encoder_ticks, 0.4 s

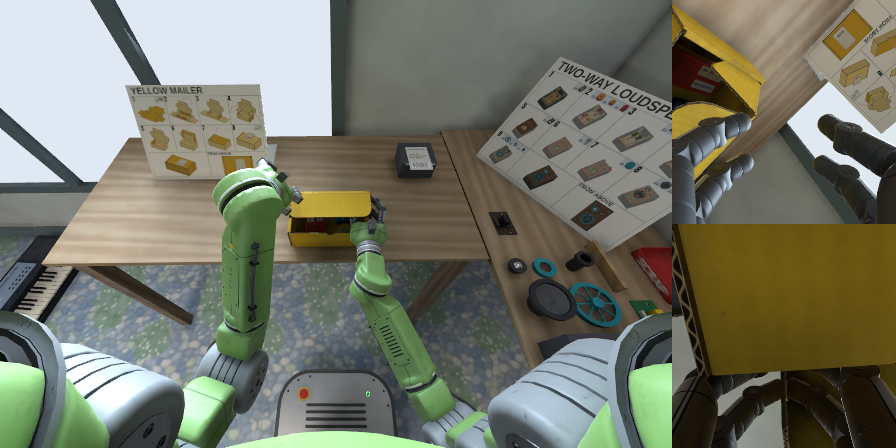R joints -27 -13 1 115 -49 -40 -18, 573 -86 114, 100 -4 -9, 5 100 8, 0, tips 18 -6 145, 18 6 146, -18 6 146, -18 -5 145. L joints -16 -20 57 110 27 -123 -86, 528 137 237, 75 5 -65, 45 68 58, 51, tips 19 33 146, 18 -33 146, -18 -33 147, -18 33 146. Torso joints 652. Base. Head 0 55. Camera 103 1 688, 57 0 -82, 0 -100 0
1744,1904,2064,3351,1489,1595,1847,0,18,-6,145,18,6,146,-18,6,146,-18,-5,145,1864,1815,2699,3299,2358,649,1070,51,19,33,146,18,-33,146,-18,-33,147,-18,33,146,652,0,0,2048,2049,2675

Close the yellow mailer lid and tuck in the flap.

1745,1912,2049,3353,1484,1599,1853,0,18,25,124,18,-36,112,-18,-36,111,-18,35,112,1714,1928,2926,2894,2546,353,1098,51,19,34,147,18,-33,146,-18,-33,147,-18,33,146,654,0,0,2048,2049,2675
